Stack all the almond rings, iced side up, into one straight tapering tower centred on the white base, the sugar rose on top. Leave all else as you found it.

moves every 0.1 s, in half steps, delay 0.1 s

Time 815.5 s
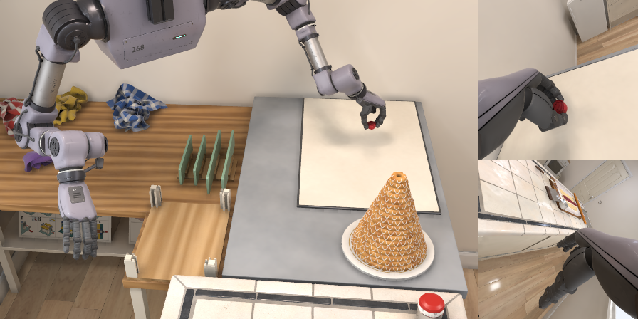C537 R396753515475596485553500415096t515488623i526605624m505606625r484606622l460602603e348734603 L602786680501600500407501465023t515473624i522435625m505435626r488458557l472461552e534690722

L496458402500506500500
L494458400500506502500
L494456400500506502500
L494454398500506500500
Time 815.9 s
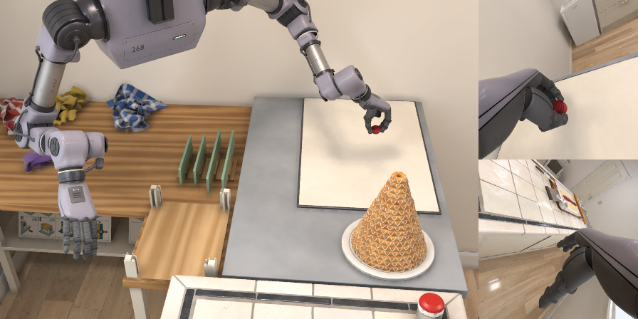C537 R396753515475596485553500415096t515488623i526605624m505606625r484606622l460602603e348734603 L601777661500600501405501468023t515473624i522435625m505435626r488458557l472461552e533697718

L494458400
L494456396500504500500
L496456396500506500500
L496456400500506500500
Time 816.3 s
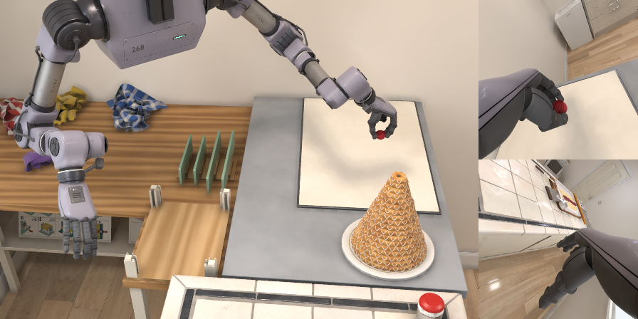C537 R396753515475596484553500415096t515488623i526605624m505606625r484606622l460602603e349734603 L599767639500600501404501472023t515473624i522435625m505435626r488458557l472461552e529716703

L494456400500506500500
L494456400
L494456398500504498500
L494456398500506498500
